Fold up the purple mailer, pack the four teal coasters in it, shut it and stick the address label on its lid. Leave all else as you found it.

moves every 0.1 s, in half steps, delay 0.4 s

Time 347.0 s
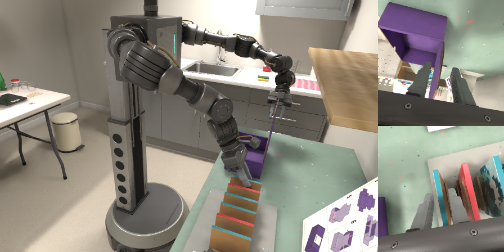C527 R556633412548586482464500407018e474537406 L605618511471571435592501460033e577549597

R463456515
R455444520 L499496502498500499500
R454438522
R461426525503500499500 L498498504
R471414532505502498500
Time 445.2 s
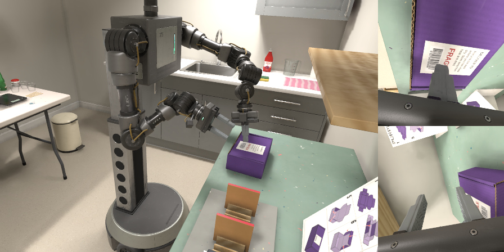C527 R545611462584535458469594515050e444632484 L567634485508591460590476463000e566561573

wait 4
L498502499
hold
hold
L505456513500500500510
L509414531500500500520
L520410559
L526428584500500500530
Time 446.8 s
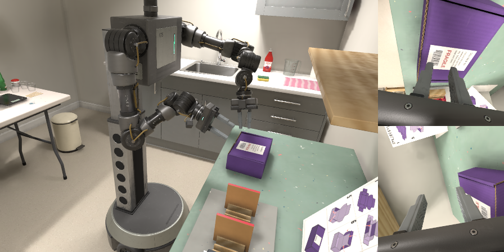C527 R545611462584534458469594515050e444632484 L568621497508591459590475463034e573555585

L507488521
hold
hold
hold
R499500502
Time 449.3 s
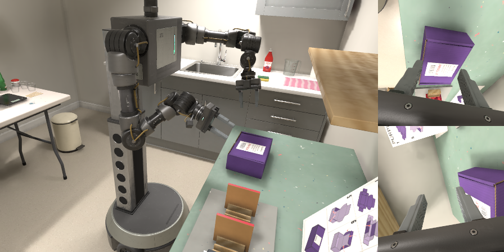C527 R545611462584535458469594515050e445632484 L576608522508591459590475463060e579543610

done
